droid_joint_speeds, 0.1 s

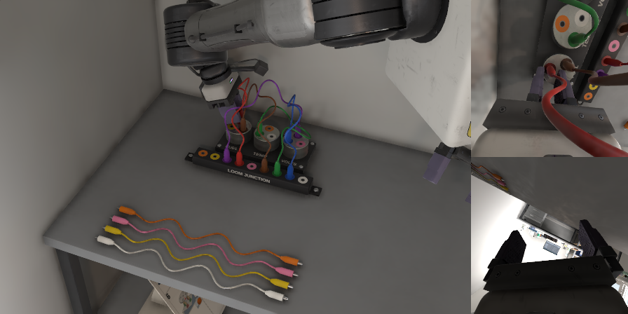R joints -31 5 -15 124 41 -103 33, 126 -67 983, -36 61 -71, -31 -79 -52, 94. L joints 57 24 -96 43 107 -61 -114, 551 225 906, -21 -31 -93, -83 56 0, 21. Torso joints 681. Base. Camera -581 568 1827, 71 -22 -66, -29 -96 0

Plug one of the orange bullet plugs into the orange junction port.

[0.00, 0.00, 0.00, 0.00, 0.00, 0.00, 0.00, 0.00, -0.02, -0.05, 0.04, -0.11, 0.04, -0.04, -0.09, 0.72, 0.001, 0.000, 0.000, 0.00]
